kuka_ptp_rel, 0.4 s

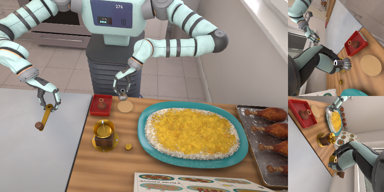R joints 57 56 -36 100 102 -70 -33, 567 -157 179, 47 1 -88, 4 100 3, 18, tips 13 22 104, 18 53 105, 3 51 105. L joints 72 64 -74 137 54 -63 45, 418 82 130, 39 8 -92, -36 93 -7, 15, tips 13 -26 104, 17 -54 105, 4 -54 105. Torso joints 236. Base. Camera 968 152 728, -66 3 -75, -4 100 7

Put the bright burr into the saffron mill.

R: PTP_REL {A1 0.03, A2 0.07, A3 0.02, A4 0.15, A5 -0.02, A6 -0.02, A7 0.14}
R: GRIP(2.8)
L: PTP_REL {A1 11.59, A2 -4.25, A3 1.05, A4 -12.27, A5 13.86, A6 0.05, A7 -4.21}
L: GRIP(0.4)
